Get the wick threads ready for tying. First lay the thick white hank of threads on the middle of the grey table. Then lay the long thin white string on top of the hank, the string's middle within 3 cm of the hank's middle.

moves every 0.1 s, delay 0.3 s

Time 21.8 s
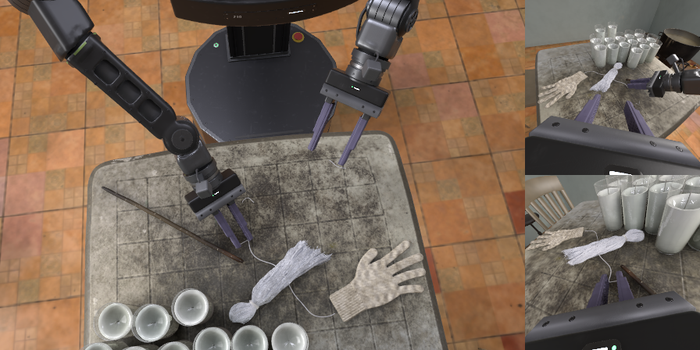C571 R487728289543564437417500444019e407634378 L528689323466564431414507550052e565581423

R495476510500499500511
R491468515
R487463520500500500512
R485462522
R486465522500500500505
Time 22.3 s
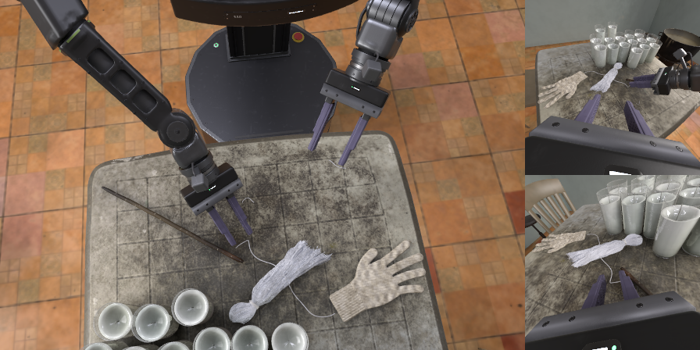C571 R486721291543564437417500444034e407627381 L528689323466564431414507550052e565581423

R489471518
R492479513
R496487507
R499494503
R500498501
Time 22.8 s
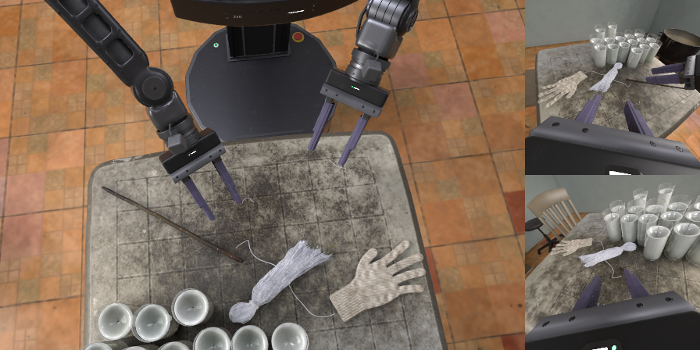C571 R478702301543564436417500444050e404608395 L528689323466564431414507550052e565581423

hold
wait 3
R501499500
hold
hold
hold
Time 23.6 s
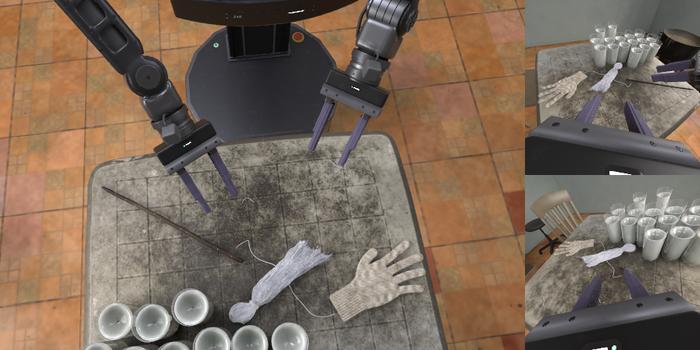C571 R477699303543564437417500444050e404605398 L528689323466564431414507550052e565581423

hold
hold
hold
hold
hold
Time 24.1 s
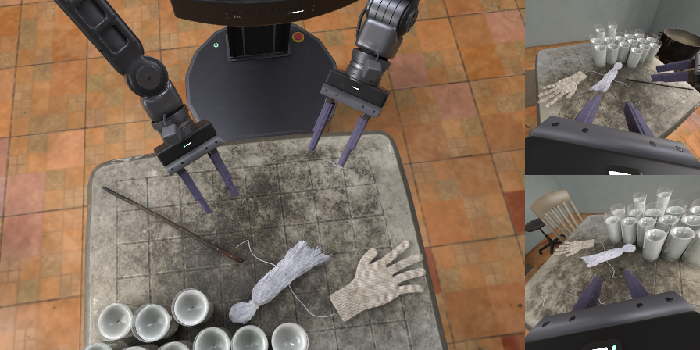C571 R477699303543564437417500444050e404605398 L528689323466564431414507550052e565581423

hold
hold
hold
hold
hold
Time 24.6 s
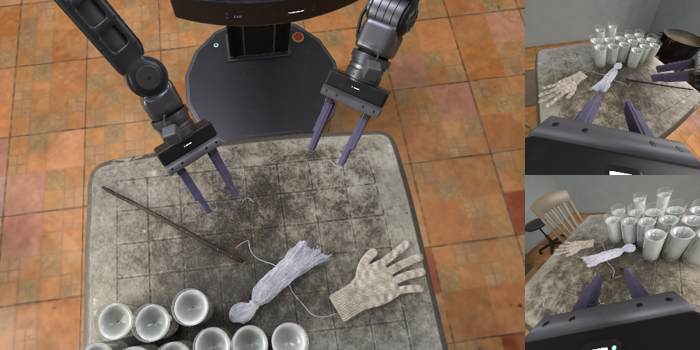C571 R477699303543564437417500444050e404605398 L528689323466564431414507550052e565581423

done
